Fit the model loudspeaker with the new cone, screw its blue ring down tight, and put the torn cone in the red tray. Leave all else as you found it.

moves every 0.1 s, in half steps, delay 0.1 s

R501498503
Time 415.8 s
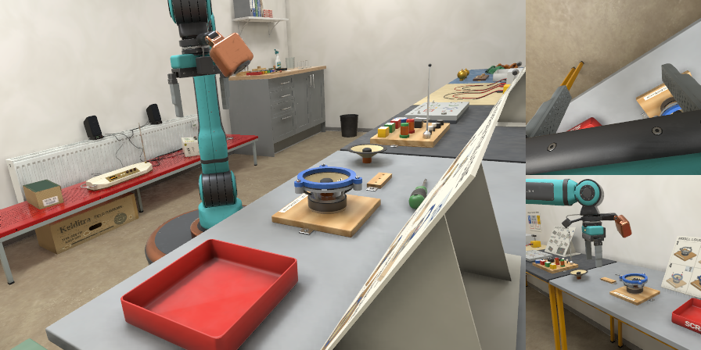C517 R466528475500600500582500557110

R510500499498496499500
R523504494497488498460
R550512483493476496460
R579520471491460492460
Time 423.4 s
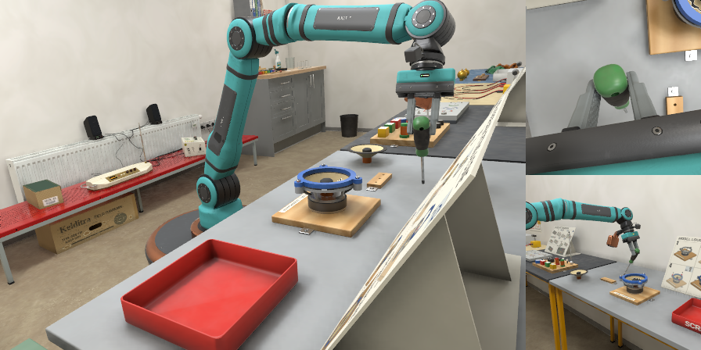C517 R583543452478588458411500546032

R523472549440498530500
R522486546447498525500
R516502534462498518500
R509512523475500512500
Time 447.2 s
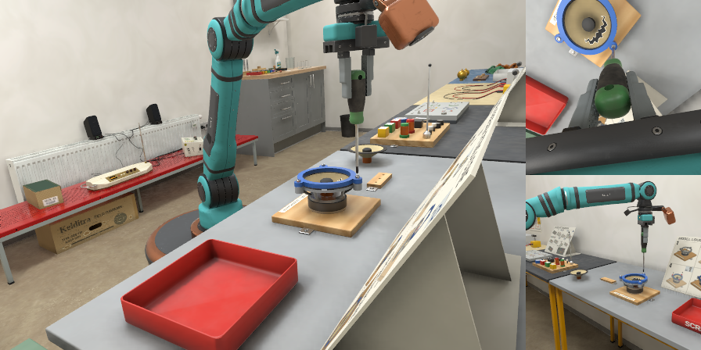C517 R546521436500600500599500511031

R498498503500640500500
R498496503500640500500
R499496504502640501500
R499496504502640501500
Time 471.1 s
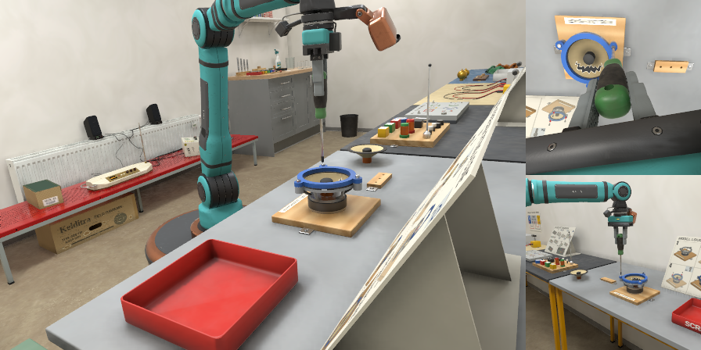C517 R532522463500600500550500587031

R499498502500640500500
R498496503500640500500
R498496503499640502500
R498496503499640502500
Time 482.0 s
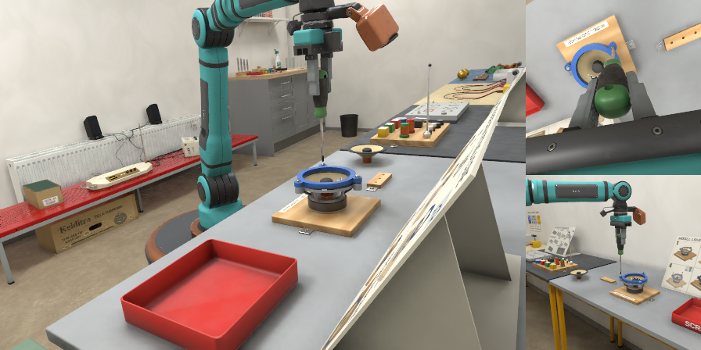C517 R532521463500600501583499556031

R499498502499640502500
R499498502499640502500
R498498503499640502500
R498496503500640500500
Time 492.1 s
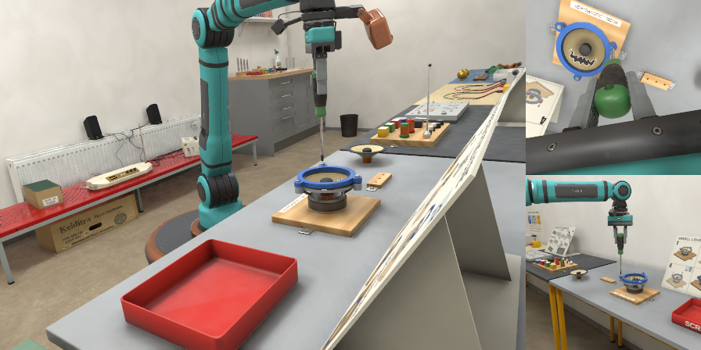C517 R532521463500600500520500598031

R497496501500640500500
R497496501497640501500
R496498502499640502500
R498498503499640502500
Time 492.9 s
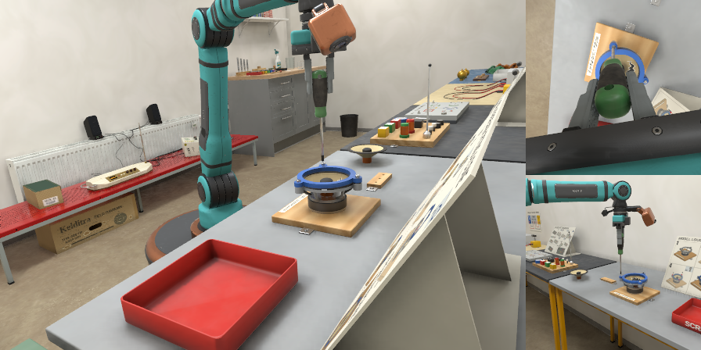C517 R532521463500600500597500474031

R499498504500640500500
R499496504500640500500
R499496504500640500500
R498496503502640501500
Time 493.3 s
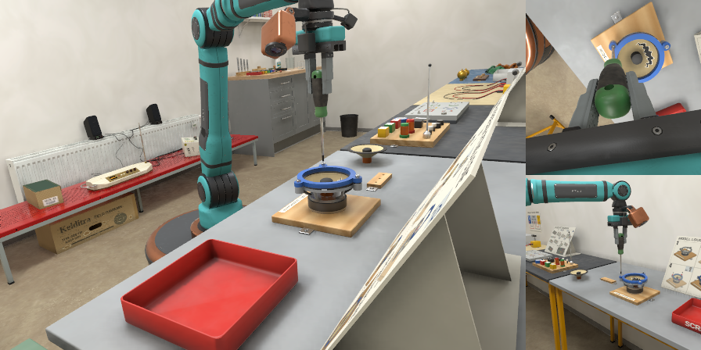C517 R532521463500600500547500412031

R498498503502640501500
R499498502502612501500
R501498503500568500500
R501496503500528500500
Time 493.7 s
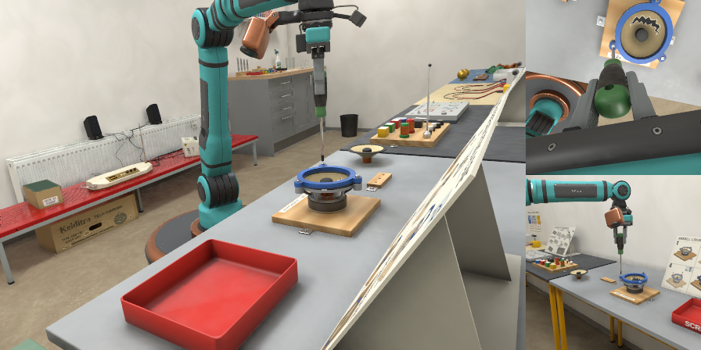C517 R532521463500600500481500402031

hold
R499496502
hold
R499500502
R499508502
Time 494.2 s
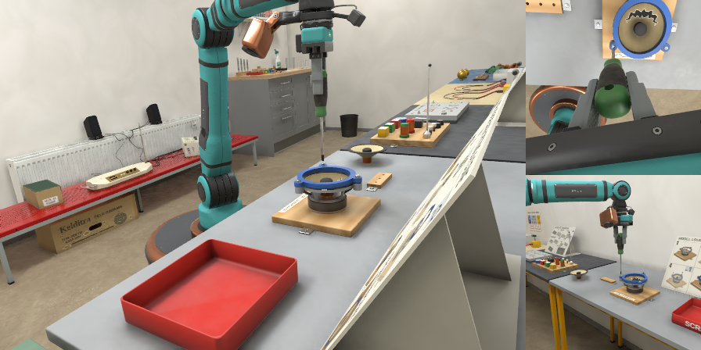C517 R532521463500600500469500405031

R499516502500490500500
R499514502500450500500
R497506501500408500500
R497504501500376500500
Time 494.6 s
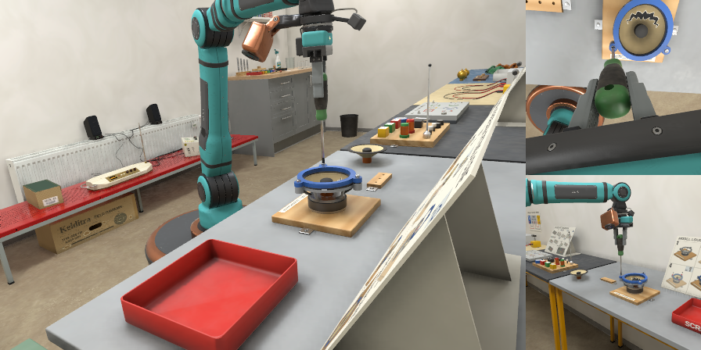C517 R532523463500600500483500402031

R498504499500364500500
R500504500499360502500
R500504500499358502500
R501504503499358502500
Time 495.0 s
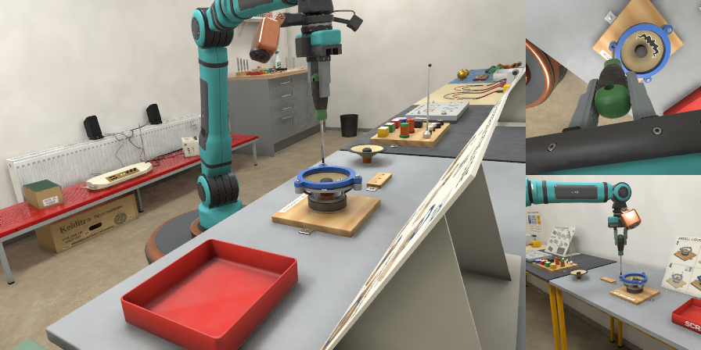C517 R532523463501600500547500412031

R499504502500358500500
R499504502500364500500
R499504502500378500500
R499504502500390500500
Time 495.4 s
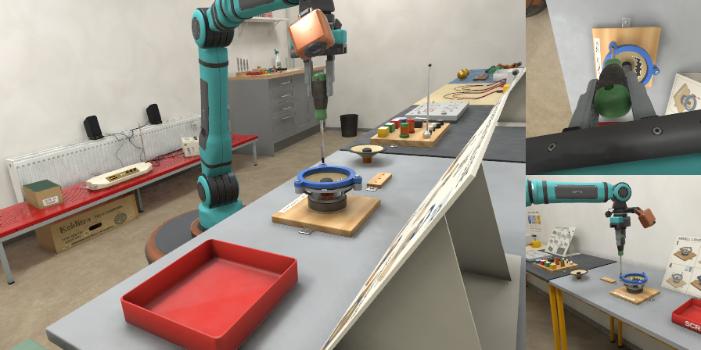C517 R532523463500600500599500483031

R501504503500400500500
R501504503500402500500
R501504503500404500500
R499504502500402500500
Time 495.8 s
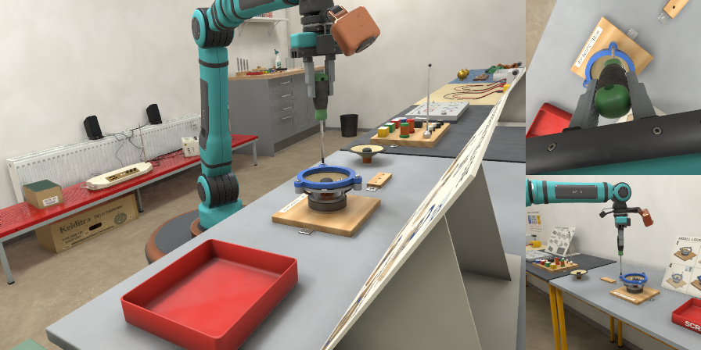C517 R532523463500600500591500541031

R499504502500402500500
R499504502500402500500
R499504502500404500500
R499504502500404500500
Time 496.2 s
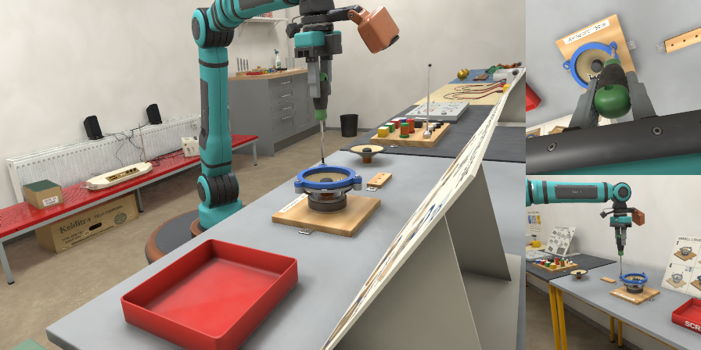C517 R532523463500600500556500583031

R499504502500404500500
R501504503500402500500
R501504503499402502500
R501504503499402502500
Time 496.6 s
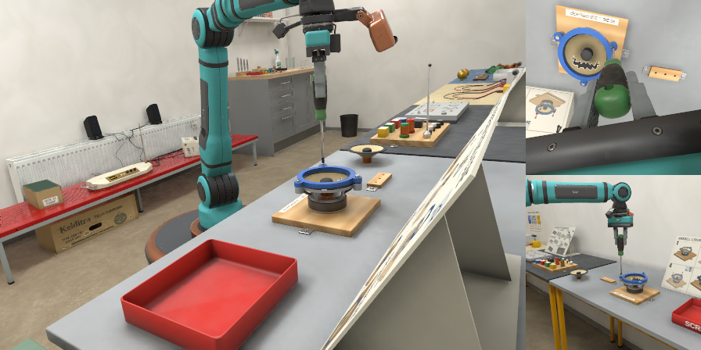C517 R533523463501600500503500600031

R498504503500404500500
R498504503502404501500
R496504502502404501500
R499504502502404501500
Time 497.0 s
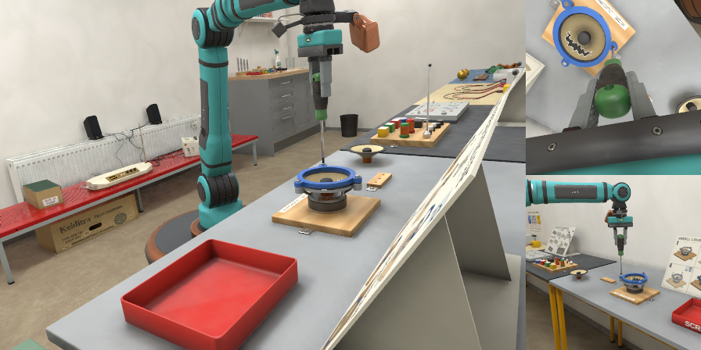C517 R533523463501600500456501590031

R499504502500404500500
R499504502500402500500
R498504503500402500500
R499504502499414502500
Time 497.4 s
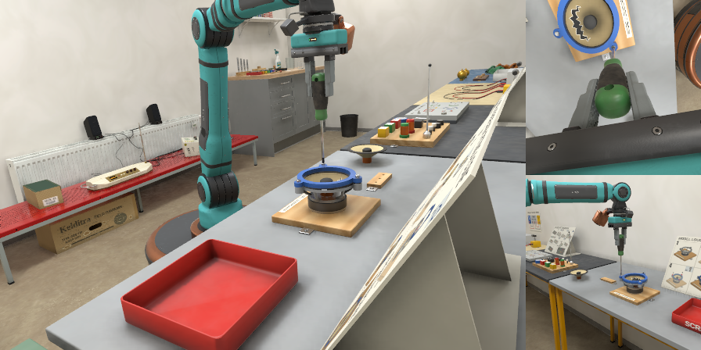C517 R532523464501600500412500547031

R499504502499444502500
hold
hold
R499504502500498500500
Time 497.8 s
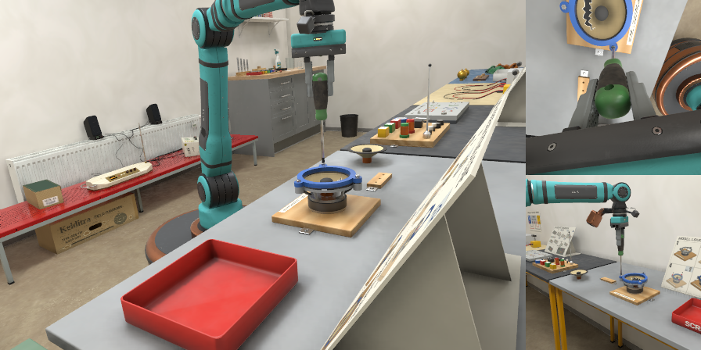C517 R532523464500600500402500518031

hold
hold
R499494502
R499484502
R499480502
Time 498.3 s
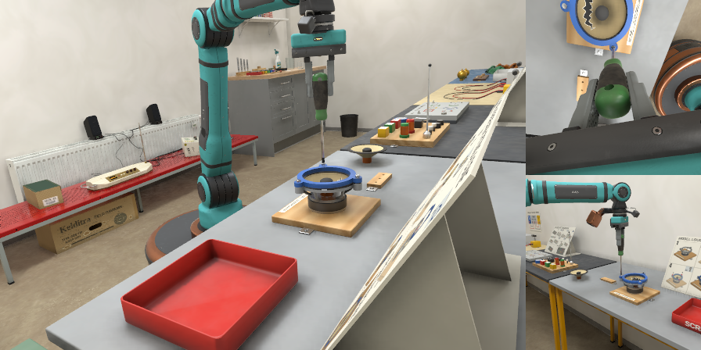C517 R532522463500600500401500517031

R498482503500502500500
R495490497500538500500
R492496487500582500500
R485498476500622500500
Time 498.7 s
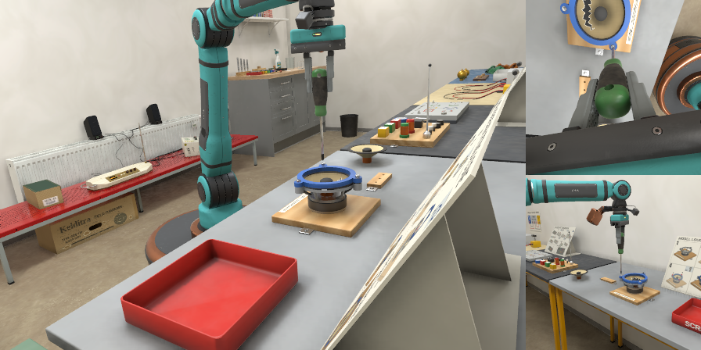C517 R532520463500600500406500534031

R479500470500638500500
R475500465500644500500
R475500462498646499500
R475498462498648499500
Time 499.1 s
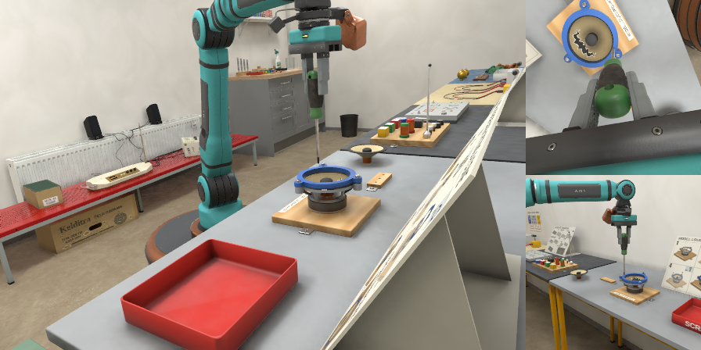C517 R528521457500600501461499592031

R475498462497646501500
R474498464499646502500
R472498462499646502500
R472498462500646500500
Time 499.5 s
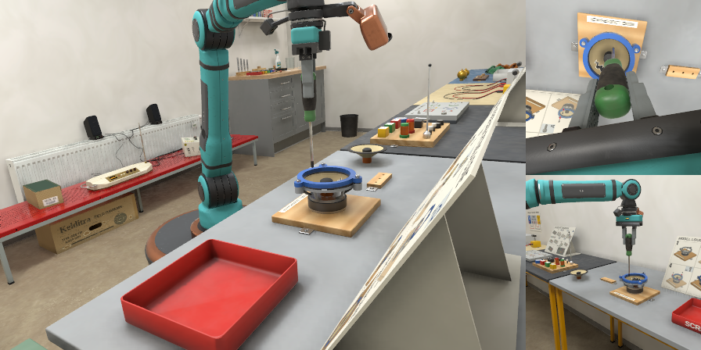C517 R524521450500600501544499590031

R474498464498646499500
R474498464499646502500
R474498464499648502500
R474498464499648502500
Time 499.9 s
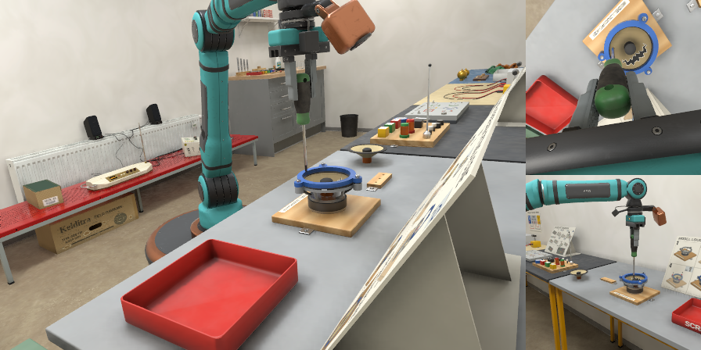C517 R520521444501600501596499526031

R474498466499648502500
R478498471499646502500
R485498483499644502500
R493500493502642501500
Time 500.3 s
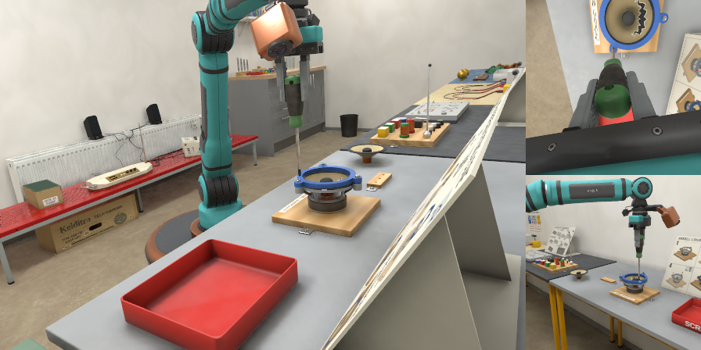C517 R516521438501600500583500445031

R497498501502640501500
R499498504502640501500
R499498504500640500500
R499498504500640500500
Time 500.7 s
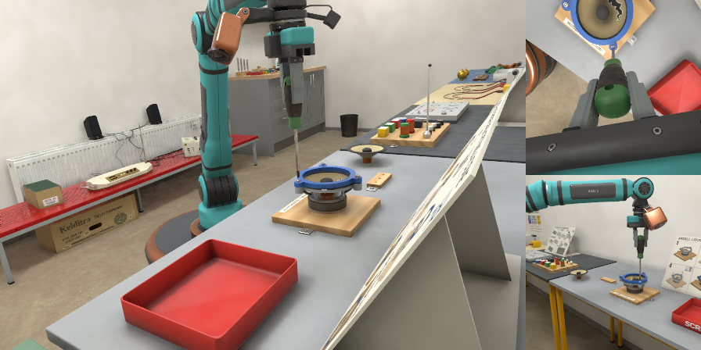C517 R515522438500600500517500401031

R499502504500640500500
R501510503502638501500
R502516504502612501500
R501512503502532501500
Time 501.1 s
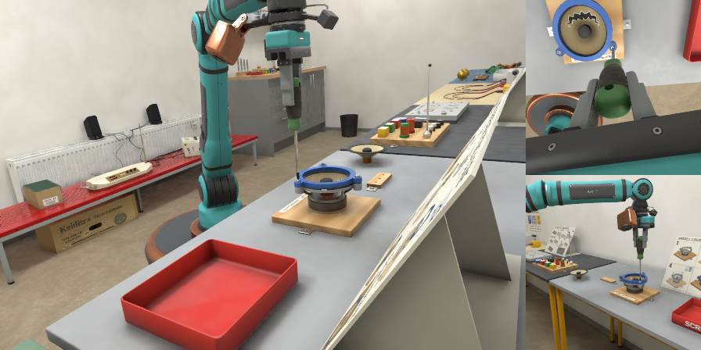C517 R516523439500600500442500418031

R500508500500448500500
R500504500500388500500
R500504500500364500500
R500504500500358500500
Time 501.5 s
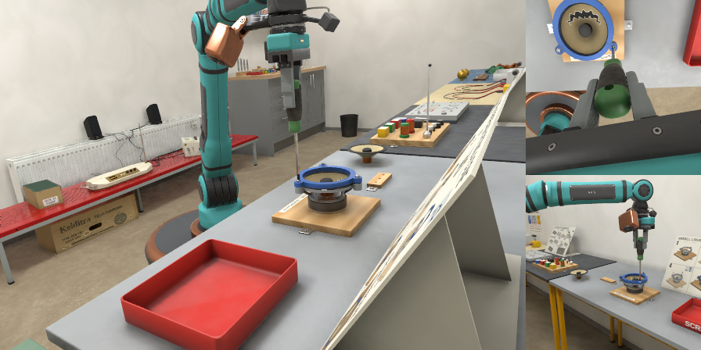C517 R516523438500600500481500402031

R499504502500358500500
R499504502498358499500
R501504503498358499500
R501504503500358500500
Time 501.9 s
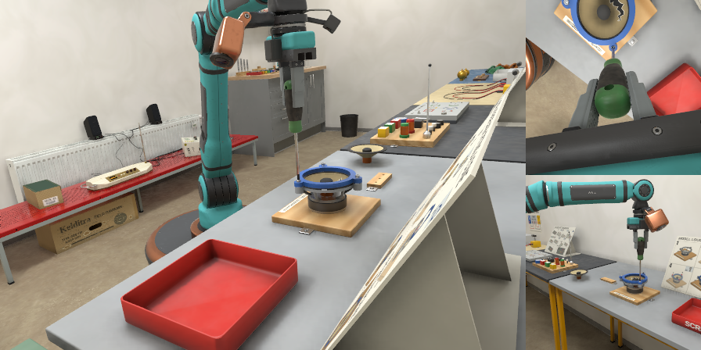C517 R516523438501600500558500419031

R502504501500358500500
R502504501500358500500
R501504503500356500500
R501504503500356500500
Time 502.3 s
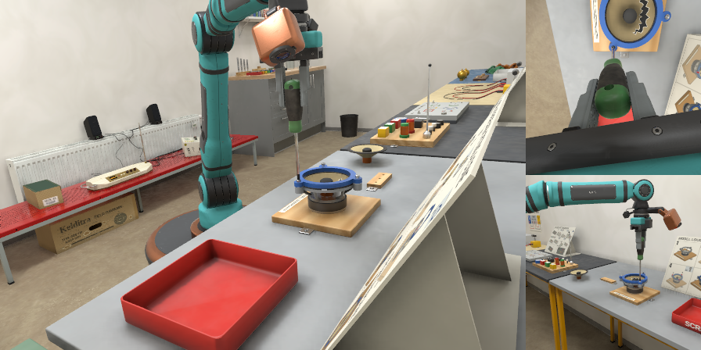C517 R516523438500600500599500486031

R501504503500356500500
R499504502500358500500
R499504502500358500500
R499504502500358500500
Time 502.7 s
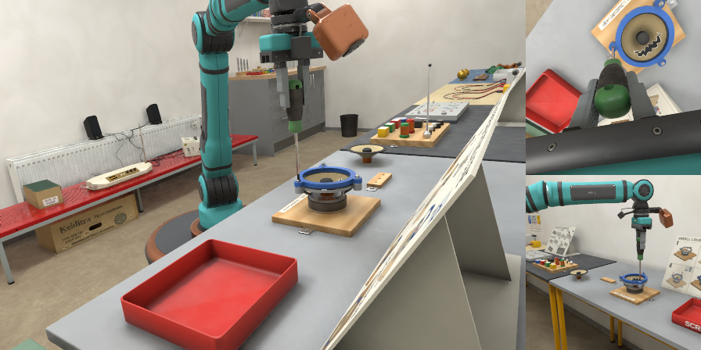C517 R516523438500600500578500563031

R501504503500358500500
R501504503499358502500
R501504503499358502500
R499504502500358500500
